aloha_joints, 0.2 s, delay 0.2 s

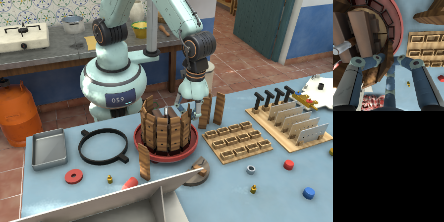R joints -18 28 92 -4 55 -38, 490 155 143, -2 -3 -100, 53 85 -4, 7, tips 0 -15 146, 6 8 142, -4 9 142. Torso joints 280. Base. Camera 1129 -180 687, -75 29 -59, 36 93 1
[-0.312, 0.484, 1.603, -0.072, 0.962, -0.656, 0.05, 0.000, -0.015, 0.146, 0.006, 0.008, 0.142, -0.004, 0.009, 0.142, 0.280, 0.000, 0.000, 0.000]

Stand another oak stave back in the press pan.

[-0.313, 0.487, 1.607, -0.072, 0.955, -0.654, 0.00, 0.000, -0.016, 0.146, 0.007, 0.008, 0.142, -0.005, 0.009, 0.142, 0.280, 0.000, 0.000, 0.000]
